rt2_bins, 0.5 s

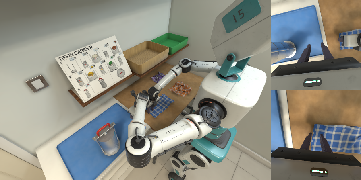R 441 109 14, 10 -4 -99, -11 -99 3, 37. L 434 302 156, 34 -2 -94, -6 -100 0, 46. Base. Camera 30 640 900, 54 -49 -69, -70 -71 -5

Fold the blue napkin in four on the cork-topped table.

0 128 122 128 127 127 127 218 128 128 128 128 128 128 164 128 128 128
